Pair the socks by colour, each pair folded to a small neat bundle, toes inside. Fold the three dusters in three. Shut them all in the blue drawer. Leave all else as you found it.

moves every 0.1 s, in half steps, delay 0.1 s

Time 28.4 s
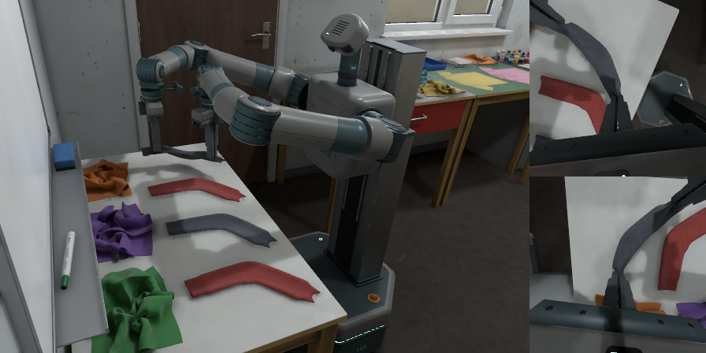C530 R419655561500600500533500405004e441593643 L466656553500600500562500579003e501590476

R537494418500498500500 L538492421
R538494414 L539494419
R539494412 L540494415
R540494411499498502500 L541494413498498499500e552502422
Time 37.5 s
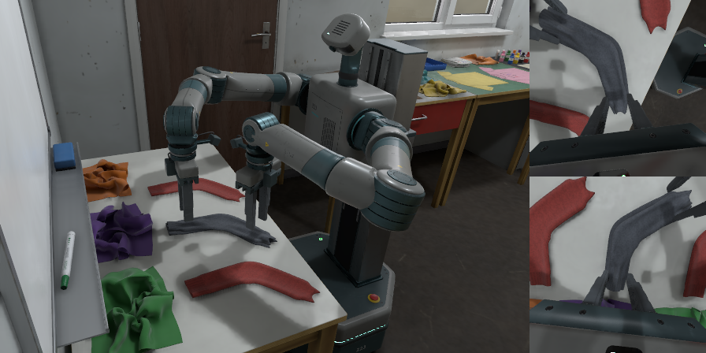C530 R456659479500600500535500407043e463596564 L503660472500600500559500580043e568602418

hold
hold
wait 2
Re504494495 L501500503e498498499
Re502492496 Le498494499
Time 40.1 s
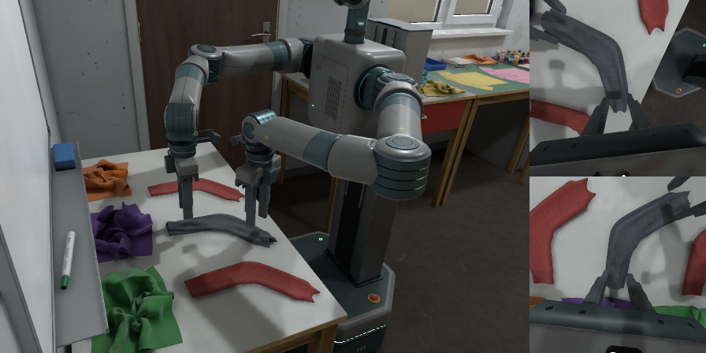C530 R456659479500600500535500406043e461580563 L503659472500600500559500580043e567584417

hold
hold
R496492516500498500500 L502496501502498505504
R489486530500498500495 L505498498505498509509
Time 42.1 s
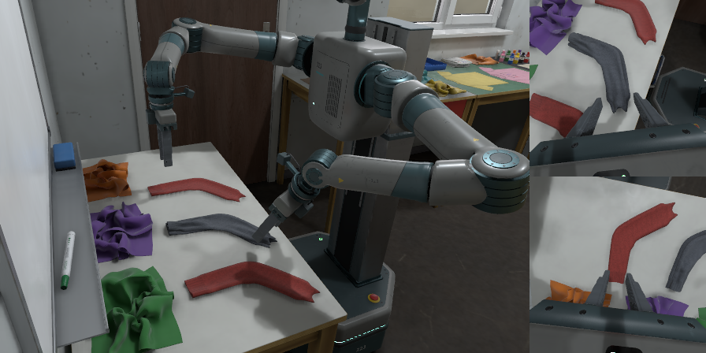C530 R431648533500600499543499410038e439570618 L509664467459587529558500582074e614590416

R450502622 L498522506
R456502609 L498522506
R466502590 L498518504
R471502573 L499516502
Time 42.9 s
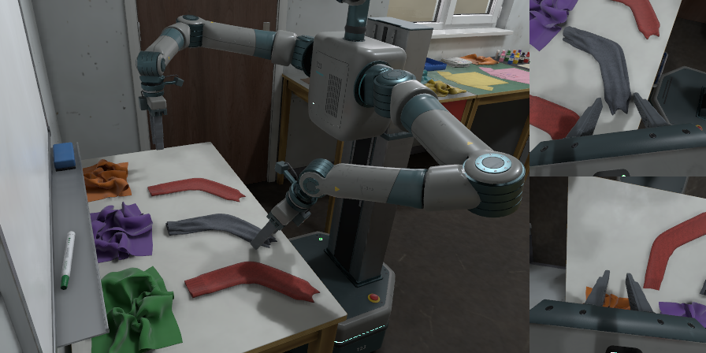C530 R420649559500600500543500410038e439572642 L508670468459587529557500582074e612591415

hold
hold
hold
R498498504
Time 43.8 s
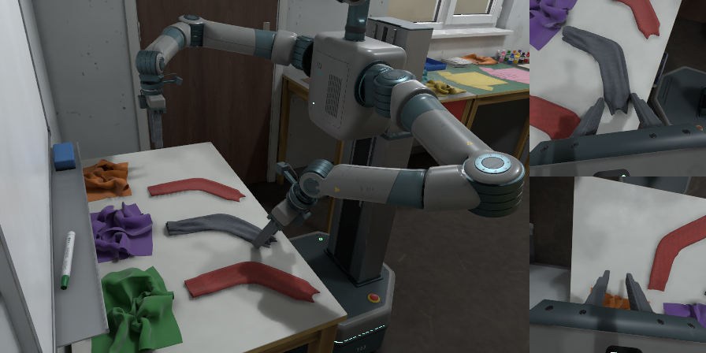C530 R419649561500600500543500410038e439572644 L508670468459586529557500582063e612592415

hold
L500502500498500499490
hold
L500502500498500499497
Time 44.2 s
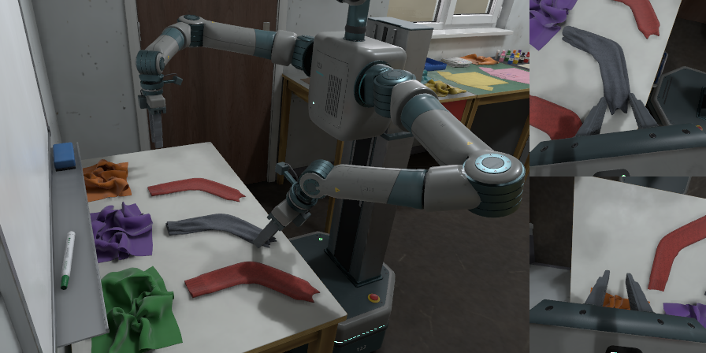C530 R419649561500600500543500410038e439572644 L508670468459587529557500582054e612592415

hold
hold
L500502500499500502490
hold
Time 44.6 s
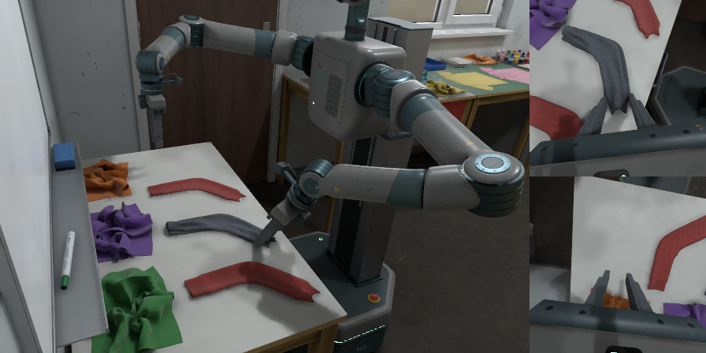C530 R419649561500600500543500410038e439572644 L508670468459587529558500582041e612592415

hold
hold
hold
L500502500498500499490
hold
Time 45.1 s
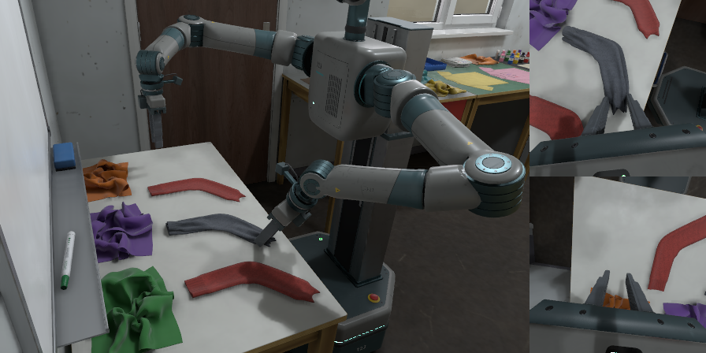C530 R419649561500600500543500410038e439572644 L509670468459586529558500582032e612592415

hold
hold
L500502500499500502490
hold
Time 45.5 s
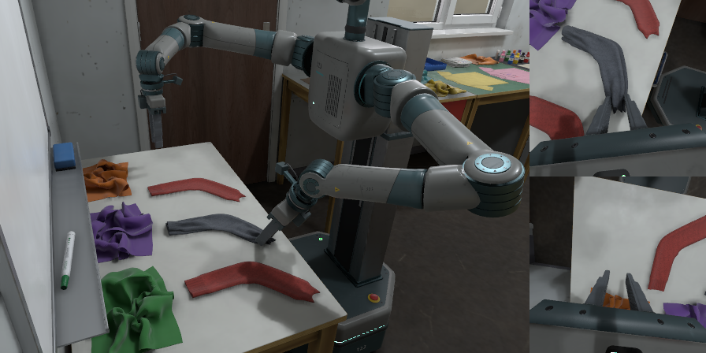C530 R419649561500600500543500410038e439572644 L509670468459587529558500582022e612592415

hold
hold
hold
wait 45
L498502499498500499490
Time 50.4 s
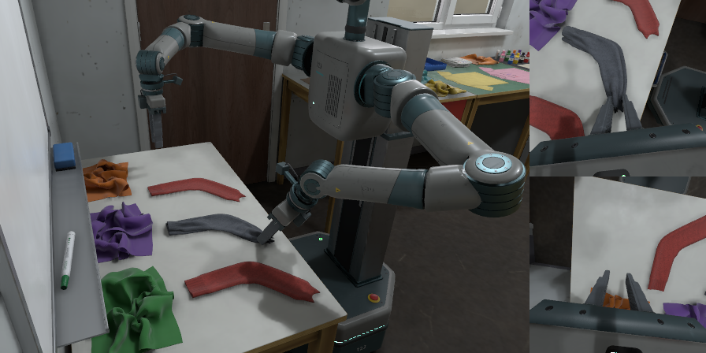C530 R419649561500600500543500410038e439572644 L509670468459586529558500582021e612592415

hold
L498500499500500500497
hold
hold
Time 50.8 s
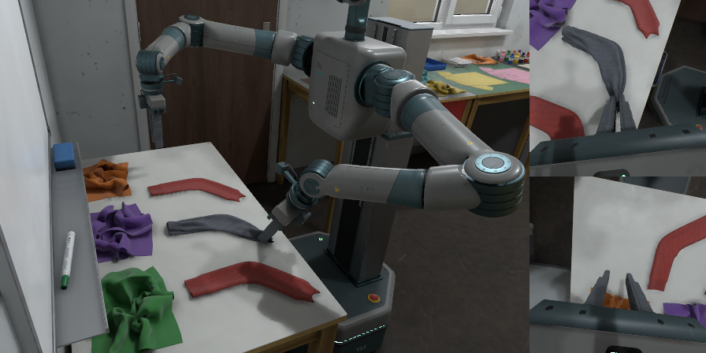C530 R419649561500600500543500410038e439572644 L509670468459587529558500582008e612592415

hold
L499500502498500499495
hold
hold
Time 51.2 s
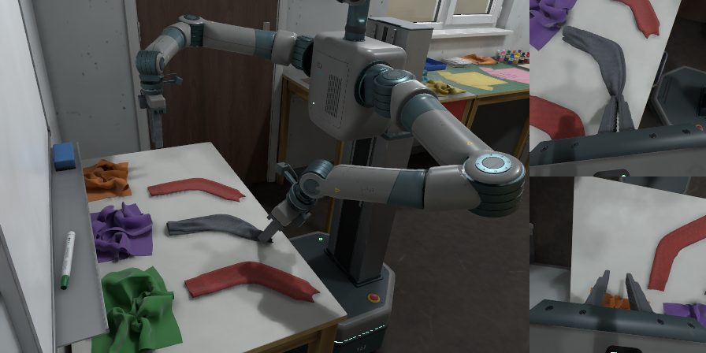C530 R419649561500600500543500410038e439572644 L508670468459587529558500582005e612592415

hold
L499494502495500496500
L498486504490500487500
L498476506483500478500
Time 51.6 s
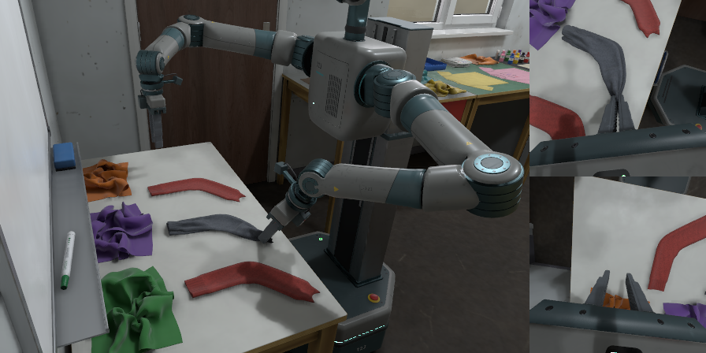C530 R419649561500600500543500410038e439572644 L508670468461588527558500582005e610592415

L498470506478500469500
L498466506475500466500
L498466506475500466500
L498468506475498468500
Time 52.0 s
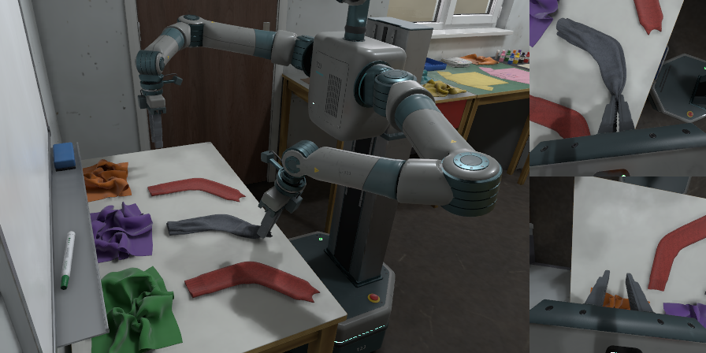C530 R419649561500600500543500410038e439572644 L508665468477596516558500581005e596590414

L496470505476498470500e387476506
L496474505478500471500
L496476505479500472500
L495478507481500473500
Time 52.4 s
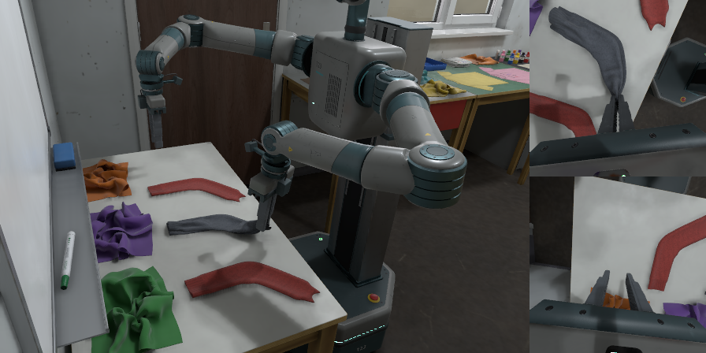C530 R419649561500600500543500410038e439572644 L507661469493600504558501582005e579587415

L495478507482498475500
L492478508482498475500
L492480508482498475500
L492480509482498475500
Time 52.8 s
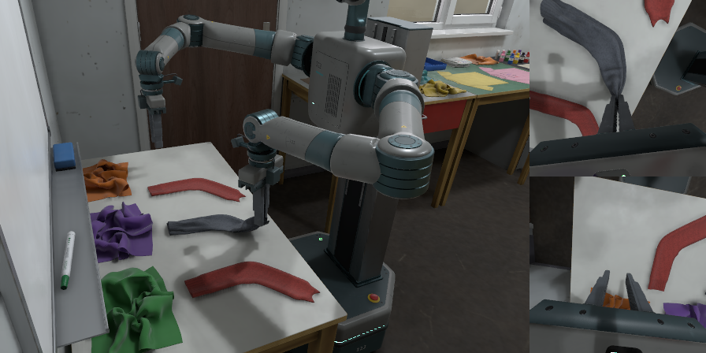C530 R419649561500600500543500410038e439572644 L506658470507600495557500582005e565584418

L492480509480498474500
L492480509480500474500
L490480509480500474500e409478540
L489480511481498473500e410468544
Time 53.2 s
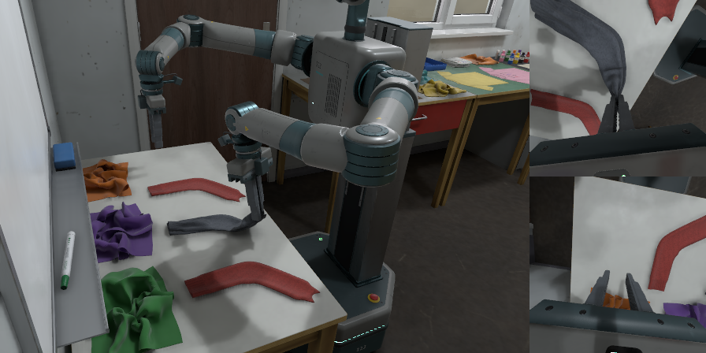C530 R419649561500600500543500410038e439571644 L504655471521597485557501582005e551581423

Re500496494 L489480511481498473500e410454549
L489480511479498472500e409446557
L486478512479498472500e408444563
L486478512478498469500e408446569
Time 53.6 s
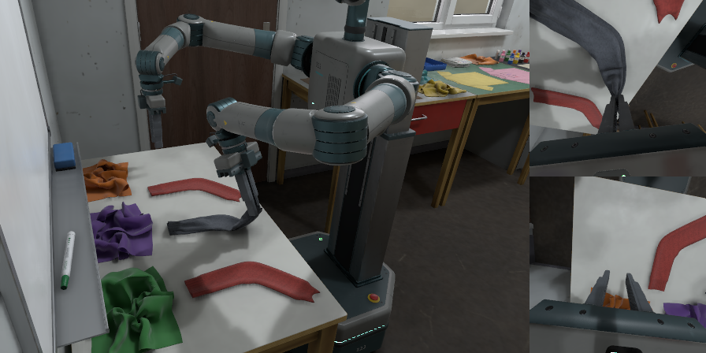C530 R419649561500600500543500410038e439571644 L502653473536590476556500583005e537573431

L484478513480498470500e409448577
L482482512480498470500e411454582
L482482512479496472500e417458584
L481486514479496472500e420464588
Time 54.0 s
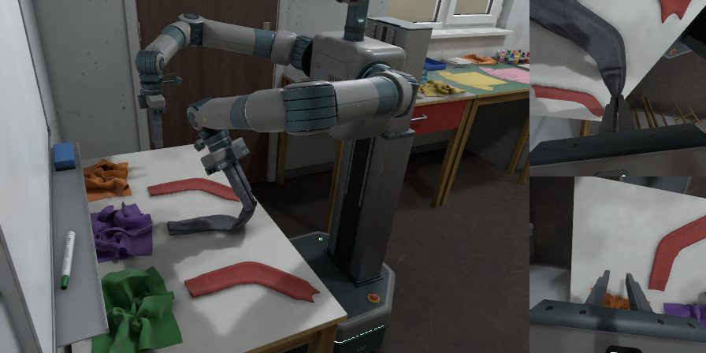C530 R419649561500600500543500410038e439571644 L499650474551579467555500584005e523565443

L479490513481496473500e420476592
L476496516481496473500e423500589
L469500517481496473500e427524586
L465506520481494473500e426546588
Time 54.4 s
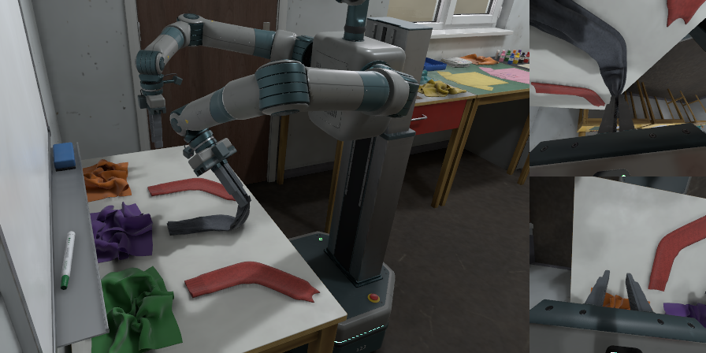C530 R419649561500600500543500410038e439571644 L495649477563567461553500585005e511563457

L463508521481494473500e430556588
L468510519484494476500e439552583
L473508517487496479500e450538577
L485504511492496488500e466522555
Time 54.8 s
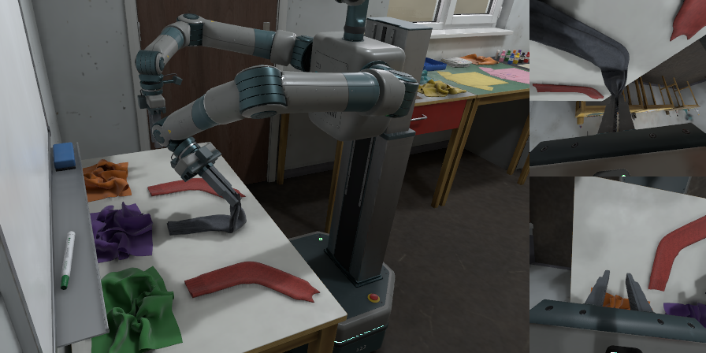C530 R419649561500600500543500410038e439571644 L489650480574553458550500587005e501570469

hold
hold
hold
hold
hold
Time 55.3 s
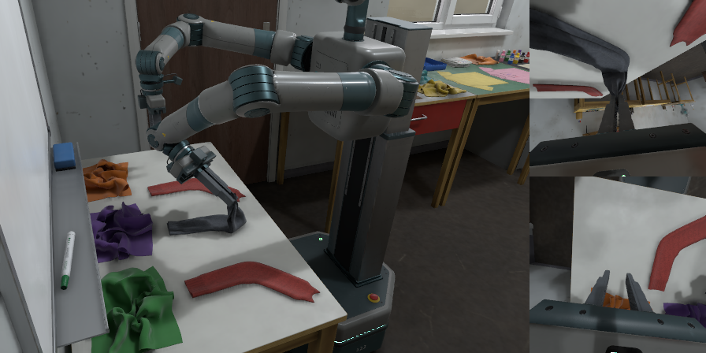C530 R419649561500600500543500410038e439571644 L488651481575550457549501587005e499571473

hold
hold
L503500497
hold
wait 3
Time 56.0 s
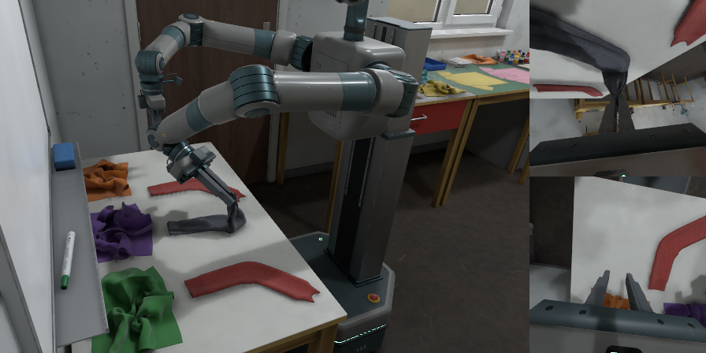C530 R419649561500600500543500410038e439571644 L488651480575550458549501587005e500571473

L497502501500498500500
L490506502502494501500
L481512505501490503500
L476516505502488505500
L474520506502488505500
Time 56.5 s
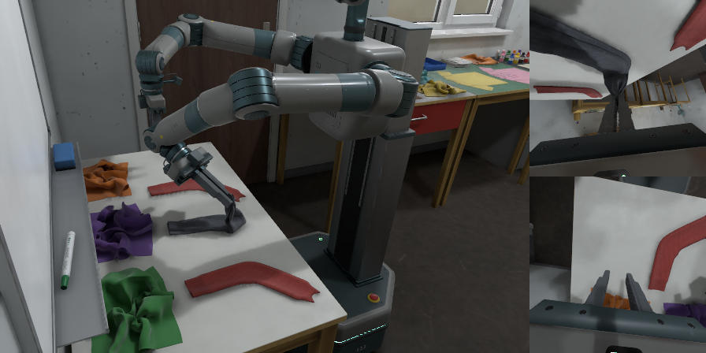C530 R419649561500600500543500410038e439571644 L485653481577551461545501589005e499573474

L476520505502488505500
L479522504503490503500
L483522504501490503500
L485524505501492503500
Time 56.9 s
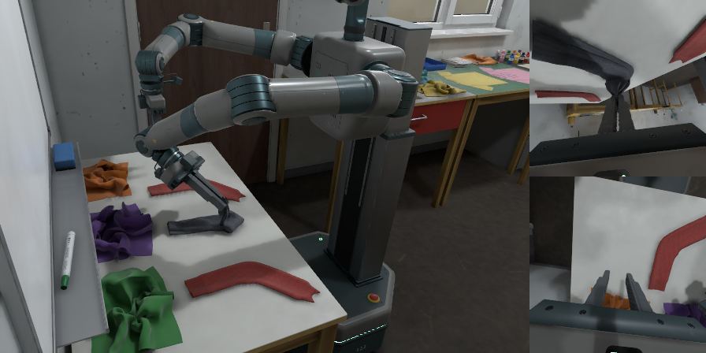C530 R419649561500600500543500410038e439571644 L481656482578553466539500592005e497578476

L488526503501492503500e488526523
L488526503501492503500e488526519
L488524502e492528518
L491520501501494503500
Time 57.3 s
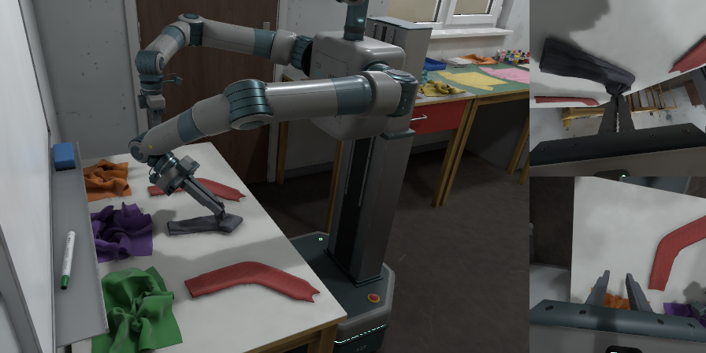C530 R419649561500600500543500410038e439570644 L479660482579554470535500594005e496581478

L496516500
hold
L500504500499498502500
hold
